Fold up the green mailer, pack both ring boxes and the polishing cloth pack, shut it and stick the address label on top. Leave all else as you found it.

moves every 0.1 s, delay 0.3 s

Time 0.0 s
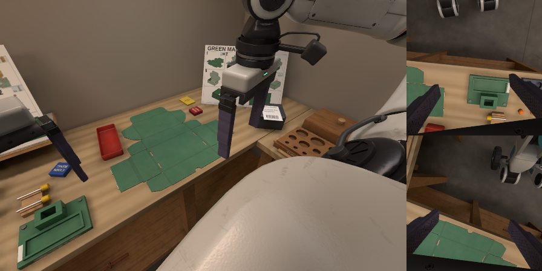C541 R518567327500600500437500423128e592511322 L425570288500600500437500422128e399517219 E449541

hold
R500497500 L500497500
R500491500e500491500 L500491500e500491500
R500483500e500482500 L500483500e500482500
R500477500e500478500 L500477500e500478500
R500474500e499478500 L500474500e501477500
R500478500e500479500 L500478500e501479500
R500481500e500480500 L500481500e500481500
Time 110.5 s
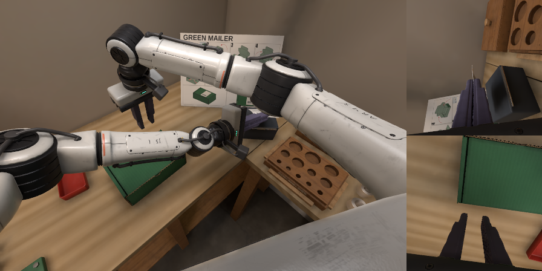C551 R449602348485598515428500431026e530545316 L546597351579524557499593463000e430554282 E483551

L455500475500488500500
L456500475500489500500
L456500475500488500500
L455500476501488500500
L454500478501488500500
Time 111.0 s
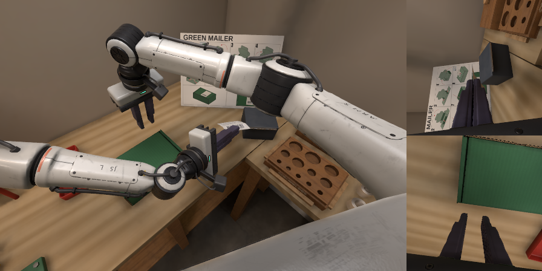C551 R449602348485598515428500431026e530545316 L519597336562524575508593463000e411548279 E483551

L453500483500488500500
L451501488500488500500
L450501491501488500500
L450501492501488500500
R504503498 L450501492500487500500
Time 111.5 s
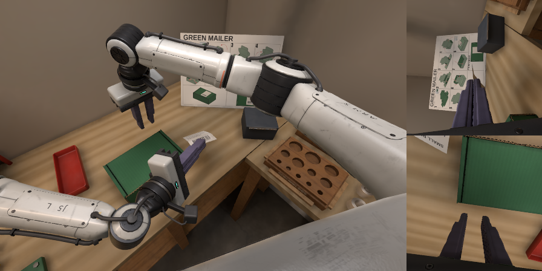C551 R449602348485598515428500431026e530545316 L493597324544525587516593465000e396551270 E483551

R508506495 L450501492500487500500
R510507494 L450501492501488500500
R510507494 L453500493501489500500e480496475
R506504496 L471500496500493500500e489496486
L491500499500497500500e498499497
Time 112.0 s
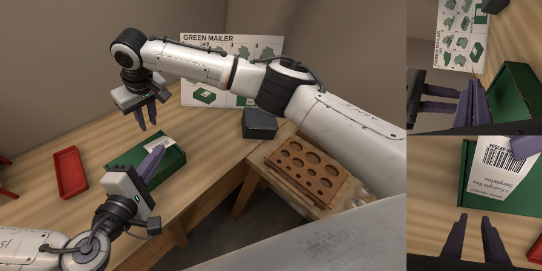C551 R451604347485598515428500431026e533546316 L467597320524525594523593470000e382552256 E483551

hold
hold
hold
hold
L500500500
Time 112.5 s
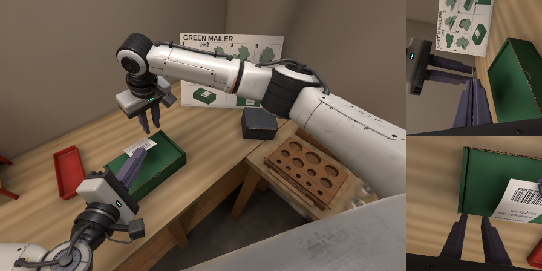C551 R454605345485598515428500431026e536548317 L454598318514524596526593473000e376551249 E483551

R499500500
hold
hold
hold
R494501497 L499512501
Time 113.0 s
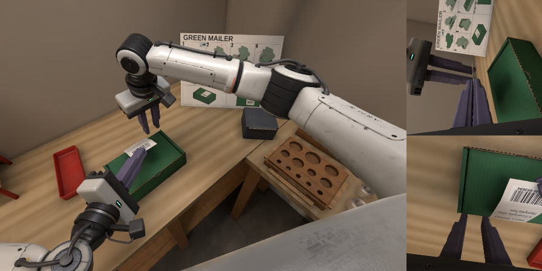C551 R453605345485598515428500431026e536548317 L454598318514524596526593473000e376551249 E483551

R488501494 L499524502500499500500
R486502493 L501524500
R487502493 L503519497
R487502492501499500500 L504517495
R486504491 L505516495
R482514486 L504514496
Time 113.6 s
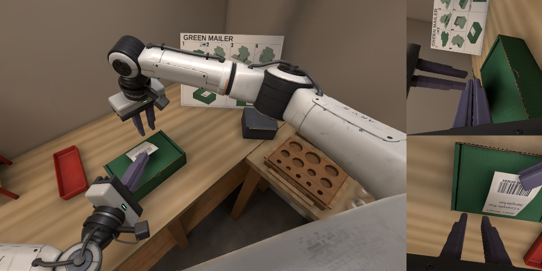C551 R449606343486598515428500431026e532548316 L454605318513524596526593473000e378555250 E483551

R479524481 L503510497
R486524486 L502506498e501507497
R496519496
R500512500
R500508500 L500499500500500500513
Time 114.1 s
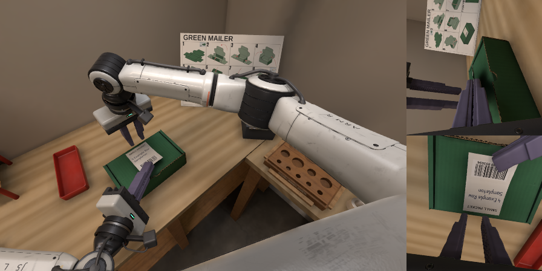C551 R440612336486598515429500430026e523551312 L456613316513524596526593473000e381562250 E483551

hold
hold
hold
L501501497
L499501487
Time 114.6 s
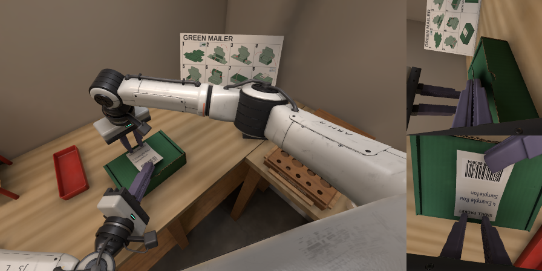C551 R439617335485598515429500430026e522554311 L456613316513524596526593473010e381562250 E483551

L497500475e492508482
L496500470500501500500e487509473
Re501498501 L493499474500503500487e484504467
L478497495500505499500e476486459
L465496514500505499500e473473458
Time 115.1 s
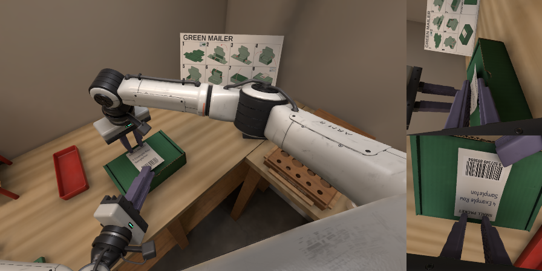C551 R439617335485598515429500430026e522554311 L456614310513524596526593473013e379564246 E483551

L474504514500503500500e485485472
L491513506
L498519501
R501505499 L499522500
R506505494 L498518501
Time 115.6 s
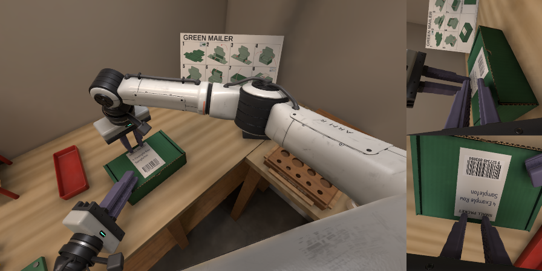C551 R439617335485598515429500430026e523553311 L445613307520524595524593471013e369559227 E483551

R513505488
R517506484
R519506482
R520506480 L498516501
R521506480
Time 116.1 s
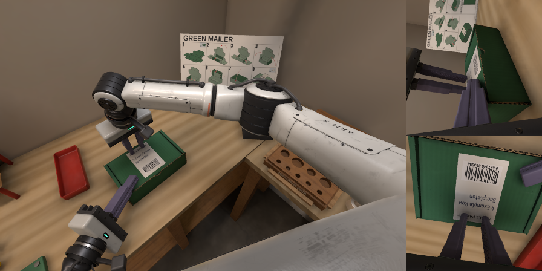C551 R441618333484597516428500430026e526554313 L445617308520521596524594474000e370562228 E483551

R521506480
R521505480
R520505481
R518505482
R512505488
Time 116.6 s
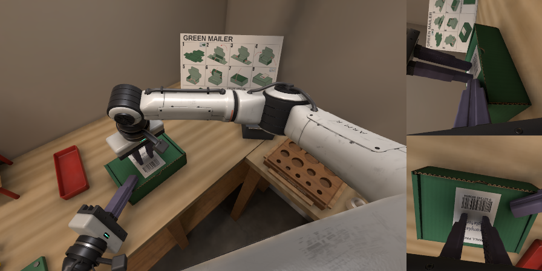C551 R450618323484597516428500430026e536557315 L445617308519521596524594474000e370562228 E483551

hold
hold
hold
R502485500e499489504 L497500501499500499500
R504465501499500499540e500480507 L496483500501500499540
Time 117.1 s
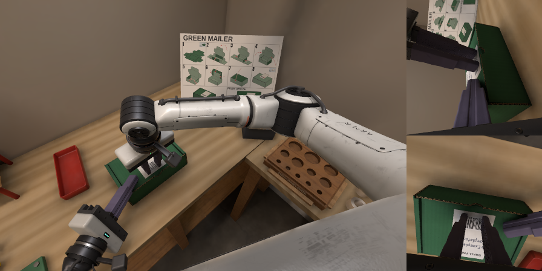C551 R457618317484597516428500430026e541559316 L445617308519521596524594474000e370562228 E483551

R509456505499500500540e507477508 L491469498504500499540
R518459506499500499540 L487465494506500499540
R527466511500500499540 L479472492506500499540
R531471514 L472480490506500498540
R533473515 L469483488506500498540
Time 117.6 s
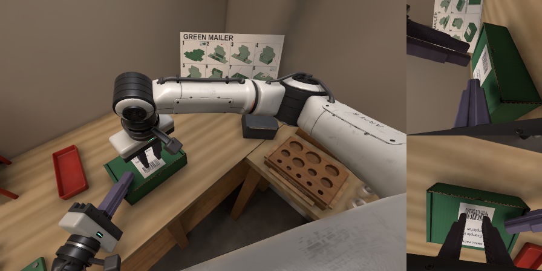C551 R458608316485598515429500430029e543552317 L444611307520520596525594475000e368558223 E483551

R531475514 L470485488506500499539
R519485508 L481491493
R506496503 L494498498
R500501501
hold
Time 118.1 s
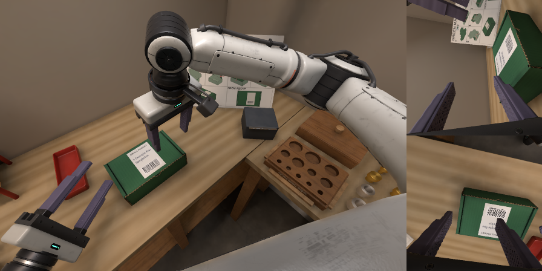C551 R474590323485598515429500430080e557545320 L430598302520509598527595485072e364546205 E483551

hold
hold
L499500500
R501501500
L499500500
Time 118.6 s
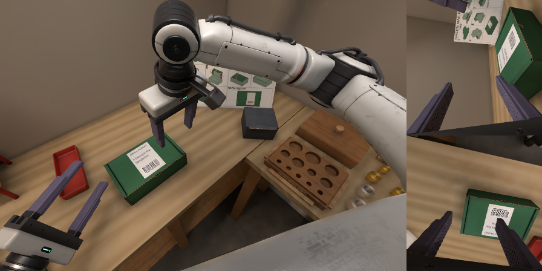C551 R477588324486598515429500430080e558544320 L427597301520507598527595487080e363546203 E483551

hold
hold
hold
hold
hold
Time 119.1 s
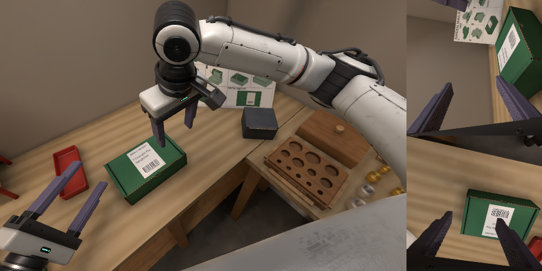C551 R477588324486598515429500430080e559544320 L427597301520507598528595487080e363545203 E483551

hold
hold
hold
hold
hold
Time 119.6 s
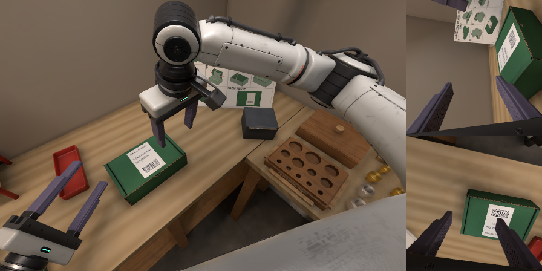C551 R477588324486598515429500430080e559544320 L427597301520507598527595487080e363545203 E483551

done
